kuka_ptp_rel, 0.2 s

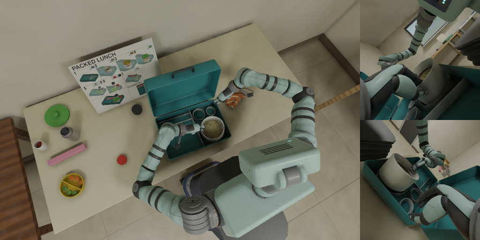R joints 67 65 -48 107 128 -79 -18, 483 -151 887, 0 0 -100, 0 100 0, 24, tips 13 21 105, 17 57 106, 3 58 105. L joints 43 41 -37 109 128 -66 -40, 397 8 849, -14 -57 -81, 14 80 -58, 0, tips 13 -32 104, 18 -42 105, 7 -44 104. Torso joints 172. Base. Camera 227 273 1823, 27 -18 -95, -44 -89 5

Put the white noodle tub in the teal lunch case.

R: GRIP(24.4)
L: PTP_REL {A1 1.67, A2 0.62, A3 -1.50, A4 1.61, A5 -3.77, A6 0.89, A7 3.02}
